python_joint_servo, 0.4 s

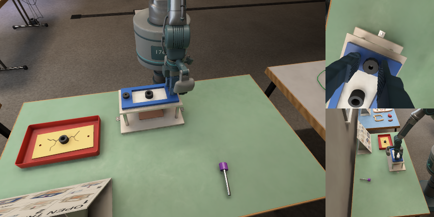R joints -1 38 113 0 29 79, 533 12 159, 0 0 -100, 97 22 0, 38. Torso joints 251. Base. Camera 1069 -74 695, -64 5 -77, 7 100 1
arm.servo_j([-0.025, 0.655, 1.966, -0.002, 0.514, 1.371])
arm.gripper.move(0.038)
torso.move(0.251)
base.move(0.000, 0.000, 0.000)

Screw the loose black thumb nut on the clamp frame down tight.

arm.servo_j([-0.049, 0.642, 1.996, 0.001, 0.496, 0.458])
